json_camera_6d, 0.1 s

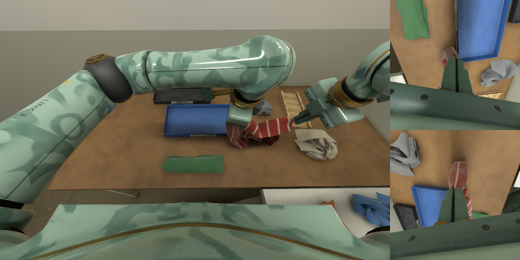R 326 -33 405, -2 33 94, 25 92 -31, 2. L 113 -35 406, 3 31 95, 25 -92 30, 2. Base. Head 0 58. Camera 546, 0 -53 -85
{"right": {"position": [0.326, -0.033, 0.405], "rotation": [0.967, -0.231, 0.104, 0.252, 0.916, -0.311], "gripper": 0.002}, "left": {"position": [0.113, -0.035, 0.406], "rotation": [-0.967, -0.231, 0.106, 0.253, -0.921, 0.298], "gripper": 0.002}, "base": [0.000, 0.000, 0.000], "head": [0.002, 1.012]}

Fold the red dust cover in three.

{"right": {"position": [0.321, -0.051, 0.389], "rotation": [0.991, -0.120, 0.053, 0.130, 0.954, -0.270], "gripper": 0.000}, "left": {"position": [0.099, -0.053, 0.388], "rotation": [-0.992, -0.117, 0.043, 0.124, -0.958, 0.259], "gripper": 0.002}, "base": [0.000, 0.000, 0.000], "head": [0.003, 1.012]}
